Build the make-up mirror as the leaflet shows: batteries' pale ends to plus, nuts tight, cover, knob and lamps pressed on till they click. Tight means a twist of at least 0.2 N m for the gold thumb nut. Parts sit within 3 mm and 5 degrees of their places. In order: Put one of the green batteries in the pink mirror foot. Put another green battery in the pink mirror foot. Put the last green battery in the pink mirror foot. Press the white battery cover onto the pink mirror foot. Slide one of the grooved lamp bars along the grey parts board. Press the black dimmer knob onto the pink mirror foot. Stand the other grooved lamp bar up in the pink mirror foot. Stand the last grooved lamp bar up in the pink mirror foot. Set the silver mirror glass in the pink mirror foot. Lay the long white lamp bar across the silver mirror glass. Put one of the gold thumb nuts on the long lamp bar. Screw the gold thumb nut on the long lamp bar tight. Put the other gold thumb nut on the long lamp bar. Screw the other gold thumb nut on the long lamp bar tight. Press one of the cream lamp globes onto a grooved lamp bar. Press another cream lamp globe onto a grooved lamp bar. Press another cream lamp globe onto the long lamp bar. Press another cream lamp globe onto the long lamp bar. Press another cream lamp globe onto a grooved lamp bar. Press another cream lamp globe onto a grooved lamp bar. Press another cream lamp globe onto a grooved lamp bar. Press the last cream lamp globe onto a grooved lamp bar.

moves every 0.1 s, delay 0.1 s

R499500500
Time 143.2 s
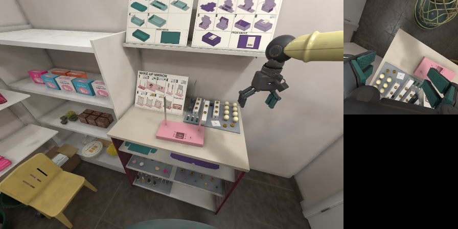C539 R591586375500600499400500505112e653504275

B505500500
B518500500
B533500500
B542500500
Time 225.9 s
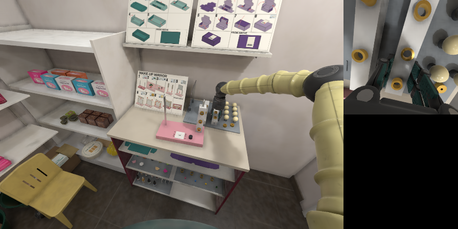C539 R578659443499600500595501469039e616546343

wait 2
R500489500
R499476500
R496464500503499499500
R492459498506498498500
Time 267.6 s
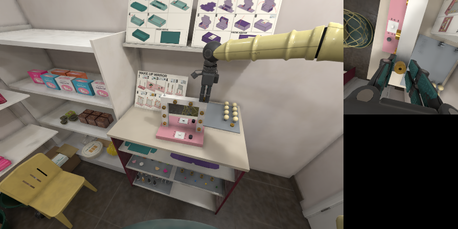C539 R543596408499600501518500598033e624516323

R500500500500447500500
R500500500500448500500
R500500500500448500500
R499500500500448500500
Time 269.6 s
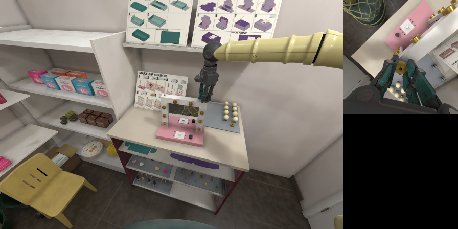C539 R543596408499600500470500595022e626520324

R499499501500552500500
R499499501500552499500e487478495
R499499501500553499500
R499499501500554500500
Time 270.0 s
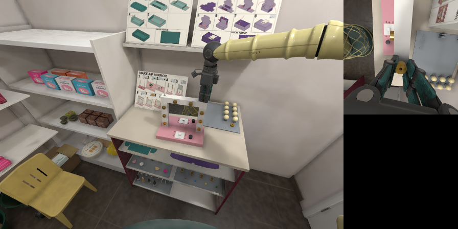C539 R542596408499600500547501588022e622512322

R499499501501555500500
R499499501501555499500
R499499501500555500500e479476493
R499499500500555500500
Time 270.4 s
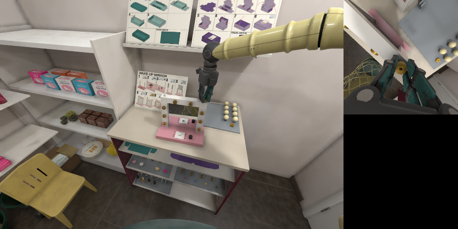C539 R542597408499600500597501525022e615503320

R499499500500555499500
R499499500500555499500
R499499500500555499500
R499499500500555499500
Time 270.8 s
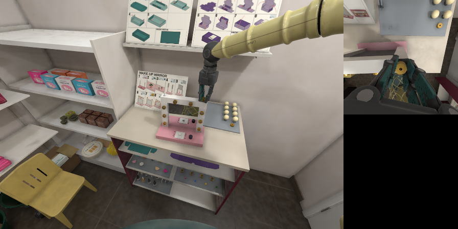C539 R543596408499600500577501437022e606493317

R499499500500555499500e466476493
R499499500500555499500
R499499500500555499500
R499499500500555499500e459480493
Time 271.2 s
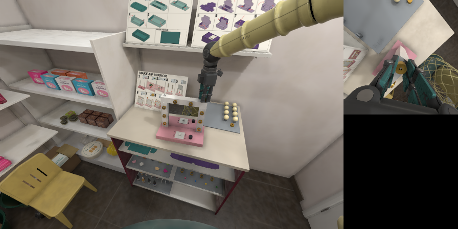C539 R543596408499600500505500400022e592484314

R498499500500555499500
R498499499500553499500
R499499500500536500500
R499499500499514500500
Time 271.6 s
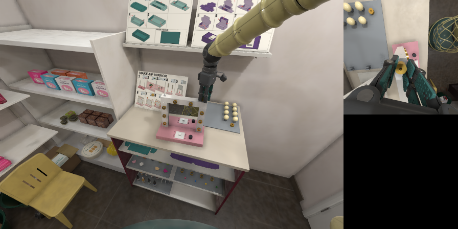C539 R543596408499600500430500429022e575476311

hold
hold
R498499499500476500511
R498499500500453500500e533510504
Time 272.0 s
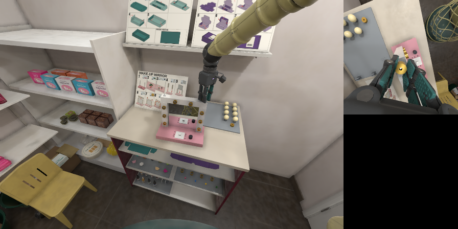C539 R543596408499600500421499439022e572476311

R500500500501445500500
R501500500500444500500
R500500500500445500500
R500500500500445501500
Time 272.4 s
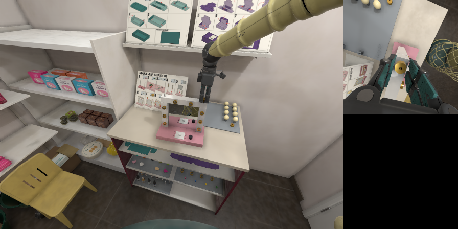C539 R542596408500600500486500401033e588482313

R500500500500445501500
R500500500500445500500
R500500500500446500500e526521506
R499500500500446500500
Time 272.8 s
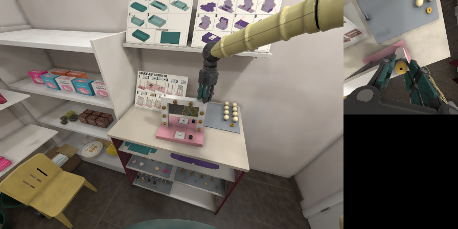C539 R542596408499600500556501417033e603491316

R499500500500445500500
R500501500500445500500
R500500500500445500500
R499500500500445500500
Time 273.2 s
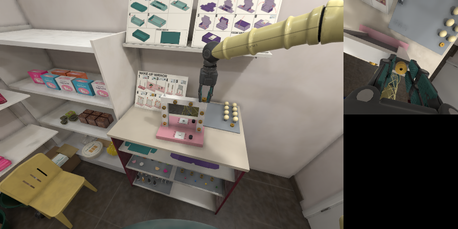C539 R542596408500600500599500485033e614501319

R499500500500445500500
R500500500500446500500
R500500500500447500500
R500500500499447500500
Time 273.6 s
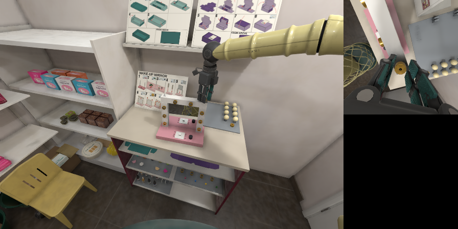C539 R542596408500600501570500571033e621511322

R499500500499447500500
R499500500500448500500
R500500499500448500500
R499500499500448500500
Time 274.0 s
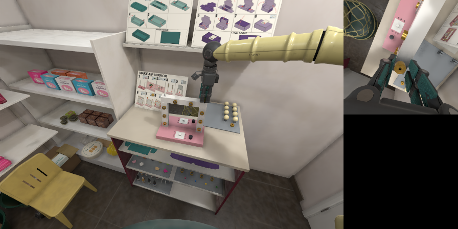C539 R543596408499600500498500600033e626519324

R499500500500448500500
R499500500500448500500
R500500500500448500500
R500500500500447500500
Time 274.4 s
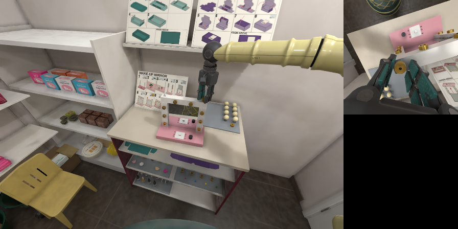C539 R542596408499600500427499569033e629525325

R500500500500447500500
R499500500500448500500
R499500500500458500500
R500500500500479500500
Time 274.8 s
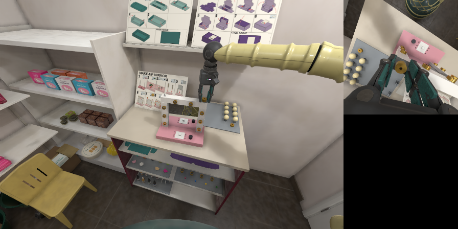C539 R543596408499600500400499506033e631531327

R500500499500504500487
R499499499500530500500
R499499500500547499500
R499499500500552499500
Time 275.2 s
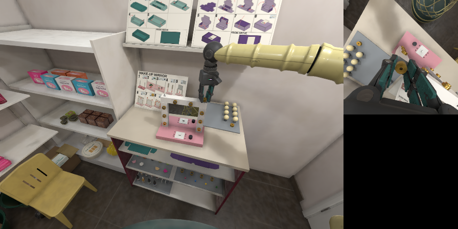C539 R543596408499600500401499489027e631531327

R499499501500553500500
R499499500500553500497
R499499500500553500500
R499499500500552500500
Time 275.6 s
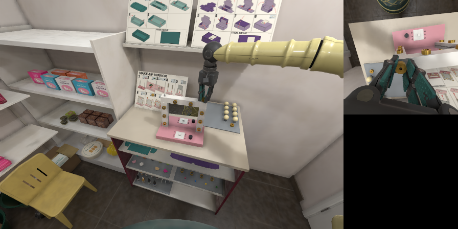C539 R542597408499600500428500570022e628525326

R499499500500552500500
R499499501500552500500
R499499501500553500500
R499499501500553500500
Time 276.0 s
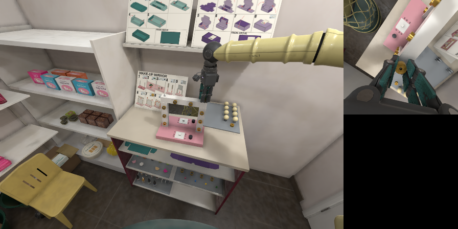C539 R542597408499600500489500599022e625519324

R499499501500552499500
R499499501500553499500
R499499501500554500500
R499499500501555500500
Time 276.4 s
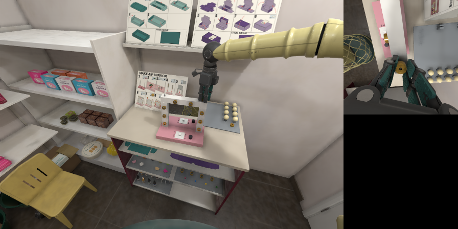C539 R543597408499600499571501570022e621511322

R499499500501555499500e482476493
R499499500500555499500
R499499500500555500500
R499499500500555500500e476475493
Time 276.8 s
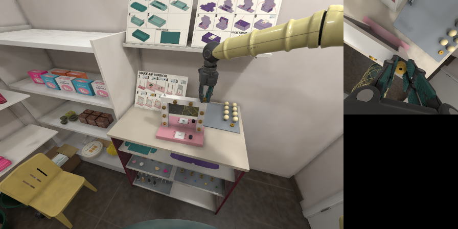C539 R543596408499600500600501494022e614502319

R499499500500555499500
R499499500500555499500
R499499500500555500500
R499499500500555500500
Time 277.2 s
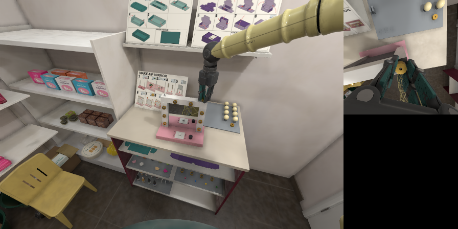C539 R543596408499600500562501422022e604492316

R499499500500555499500
R498499500499555499500e460477493
R498499500499554499500
R498499500500554499500
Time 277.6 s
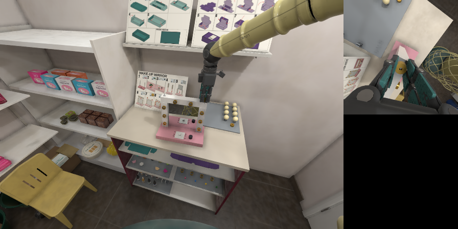C539 R543597408498600500484500401022e590482314

R499499499500553499500
R499499499500536499500
R499499500500515499500
hold
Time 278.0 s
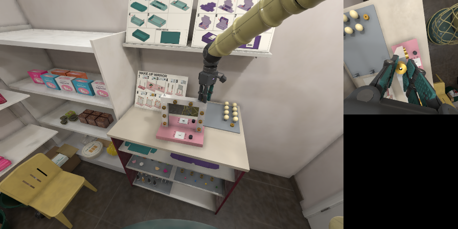C539 R543597408499600500423499436022e575476311

hold
hold
hold
R499499500500476500511
R499499500500453500500
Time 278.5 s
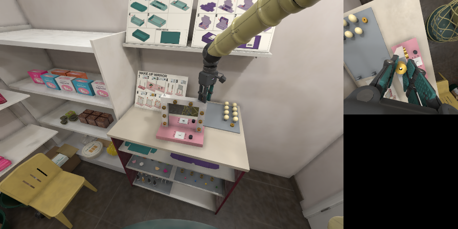C539 R543597408499600500421500439022e574476311

R499499500500444501500
R500500499500444501500e539518506
R500500500500445500500
R499499500500445500500
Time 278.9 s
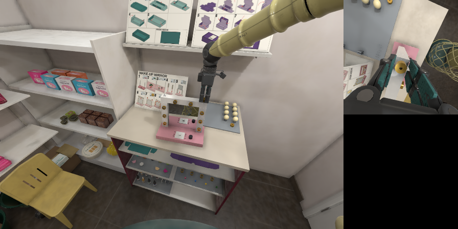C539 R542596408499600500476500403033e590482314

R500500500500445500500
R501501500500446500500
R500500500500446500500
R499500500500445501500
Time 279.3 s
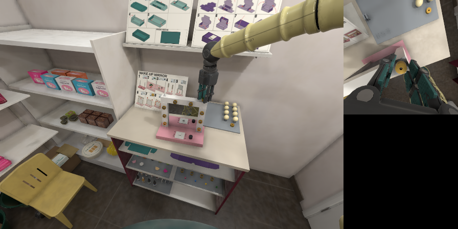C539 R543596408500600500564500423033e604492317

R499500500500445501500
R500500500500445500500
R500500500500445500500
R499500500500446500500
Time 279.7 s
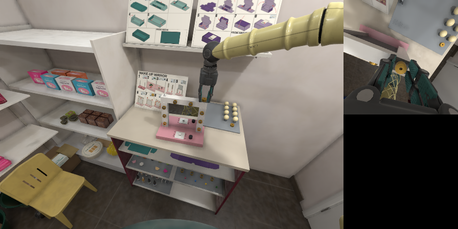C539 R542596408499600500600501496033e615502320

R499500500500445500500
R499500499500445500500
R500501499500446500500
R500500500500448500500
